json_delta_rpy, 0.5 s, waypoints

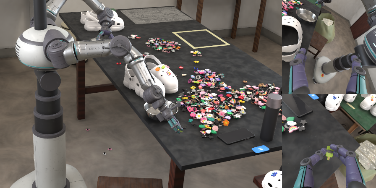R 404 -513 69, 49 -53 -69, -55 -80 23, 8, tips 0 -10 96, 8 7 96, -8 11 97. L 306 97 208, -23 -83 -51, -92 2 39, 83, tips 0 50 96, 8 -49 97, -8 -49 97. Camera -382 -1885 1004, 36 82 -45, 92 -38 6

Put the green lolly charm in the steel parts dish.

{"right": {"position": {"x": 31.2, "y": 144.0, "z": 15.4}, "rotation": {"roll": -0.4, "pitch": -0.4, "yaw": 5.8}, "grip": 0.00, "thumb": {"thumb_x": 0.0, "thumb_y": 4.0, "thumb_z": -1.0}, "index": {"index_x": 0.0, "index_y": -0.2, "index_z": -0.4}, "middle": {"middle_x": 0.0, "middle_y": -5.0, "middle_z": -2.0}}, "left": {"position": {"x": 0.1, "y": 0.1, "z": 0.0}}}
